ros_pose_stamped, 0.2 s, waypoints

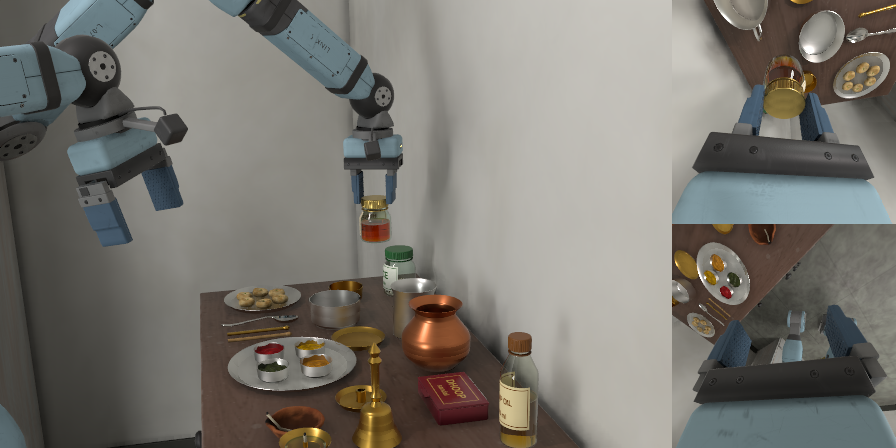R 545 139 310, 15 21 -97, 21 -96 -17, 94. L 522 679 227, 0 0 -100, -93 -36 0, 46. Camera 1239 -443 507, -57 79 -24, 82 57 -4
right_pose: {position: {x: 0.5450, y: 0.1395, z: 0.3098}, orientation: {x: -0.987, y: -0.099, z: -0.086, w: 0.096}}
right_gripper: {position: 0.0940}
left_pose: {position: {x: 0.5216, y: 0.6786, z: 0.2272}, orientation: {x: -0.825, y: 0.565, z: -0.002, w: 0.001}}
left_gripper: {position: 0.0455}

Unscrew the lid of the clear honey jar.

right_pose: {position: {x: 0.5296, y: 0.1657, z: 0.2856}, orientation: {x: -0.955, y: -0.177, z: -0.158, w: 0.176}}
right_gripper: {position: 0.0910}
left_pose: {position: {x: 0.5121, y: 0.6461, z: 0.2293}, orientation: {x: -0.672, y: 0.741, z: -0.002, w: 0.000}}
left_gripper: {position: 0.0356}
